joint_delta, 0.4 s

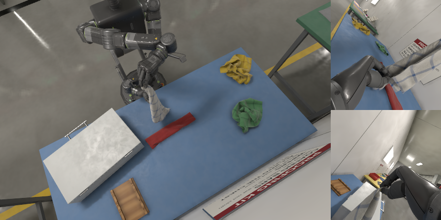R joints 121 -16 -112 36 45 -115 87, 610 -81 1285, 30 -65 -70, 30 -63 71, 0, tips 13 37 125, 25 44 124, 6 48 126, -10 43 56, -22 41 51. L joints 45 -14 -67 67 -55 -101 173, 571 -56 961, 100 -6 -5, -6 -100 0, 0, tips 13 -41 124, 23 -47 125, 6 -48 126, -10 -41 57, -21 -40 52. Torso joints 288. Base. Camera 1054 -152 2019, -36 12 -92, 46 88 -6

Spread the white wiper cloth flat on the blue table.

R500499500499500500500500t505531486i494490495m499486491r500499500l500500500 L493521500544508502474500t505471486i495514493m498514492r500498499l500499499 B500500500
